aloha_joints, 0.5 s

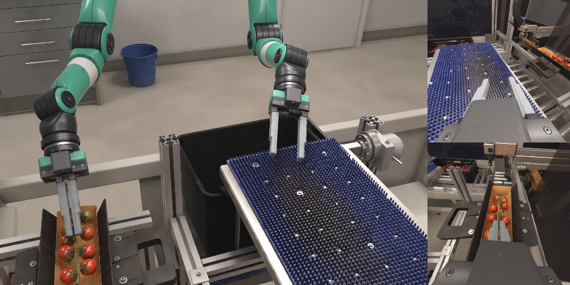R joints 23 42 47 29 -42 -34, 619 -380 12, 80 1 -60, -2 -100 -3, 3. L joints -9 24 83 20 -46 -12, 580 46 64, 81 -38 -44, -35 -92 16, 45. Torso joints 351. Base. Camera 1222 -314 566, -79 25 -55, 30 95 1
[-0.156, 0.416, 1.451, 0.358, -0.805, -0.208, 0.56, 0.405, 0.732, 0.819, 0.503, -0.729, -0.602, 0.04, 0.351, 0.000, 0.000, 0.000]

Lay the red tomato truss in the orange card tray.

[-0.156, 0.416, 1.450, 0.358, -0.803, -0.209, 0.56, 0.404, 0.747, 0.743, 0.529, -0.679, -0.639, 0.00, 0.351, 0.000, 0.000, 0.000]
